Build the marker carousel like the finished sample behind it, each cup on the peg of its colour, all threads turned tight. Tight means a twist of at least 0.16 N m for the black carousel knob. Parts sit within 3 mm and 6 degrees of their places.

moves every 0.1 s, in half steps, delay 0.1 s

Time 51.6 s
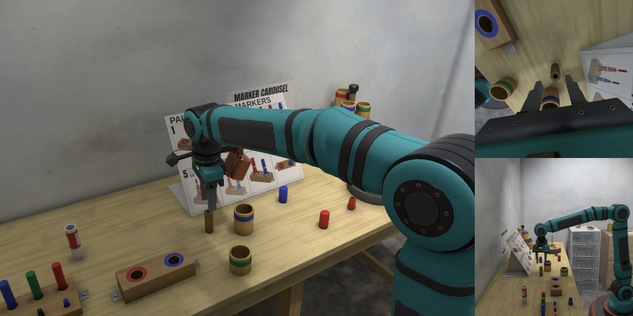C529 R478648450500600500460500592044

R499522502
R500544504
R500556504
R501554503
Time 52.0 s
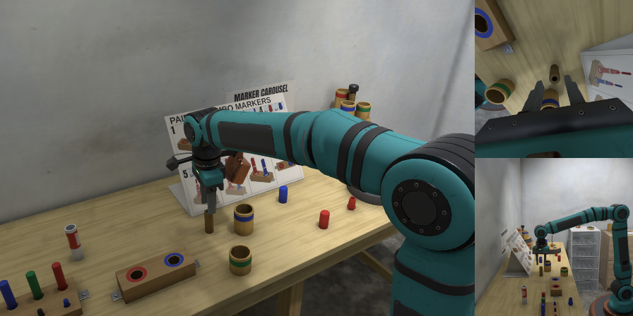C529 R478652451500600500460500592041

R500542500
R501524498
hold
hold
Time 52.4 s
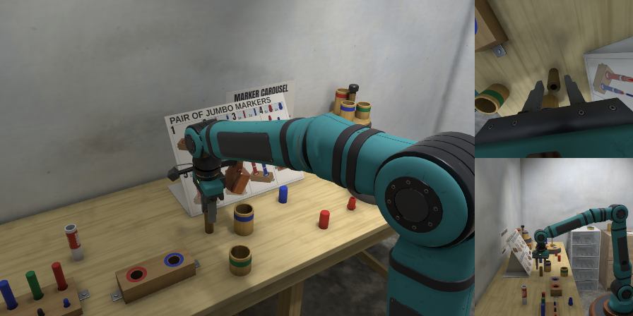C529 R478659451500600500460500592041

hold
hold
R503498499500500500460
hold
hold
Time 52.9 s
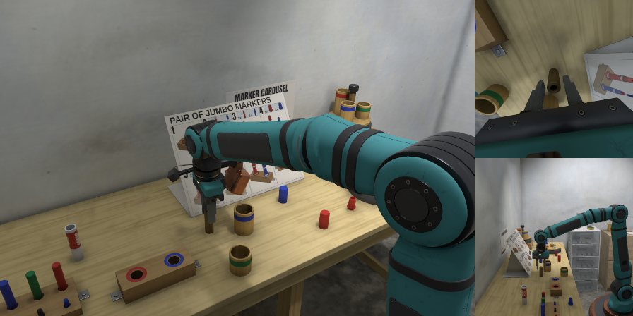C529 R478659451500600500460500592025

hold
R501490498
R501474498
R504446500
R514412504
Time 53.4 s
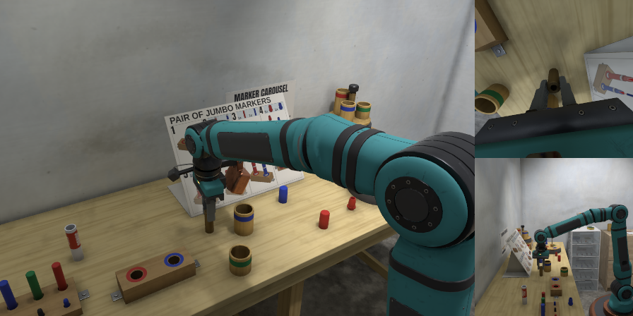C529 R478658451500600500460500592023

R534390513500502500500
R562382523
R590390535500504500500
R613404542500504500500
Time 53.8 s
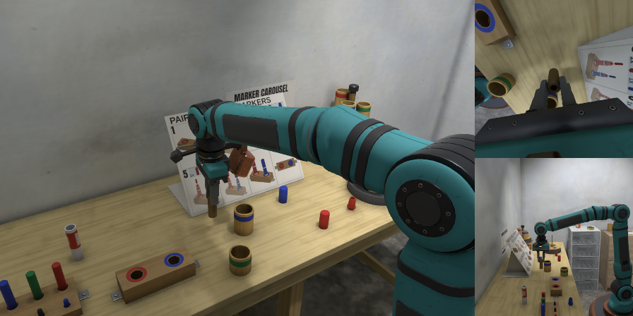C529 R482644453500600500461500592023

R626420547500504500500
R633434549500506500500
R637442552
R639446552501506498500
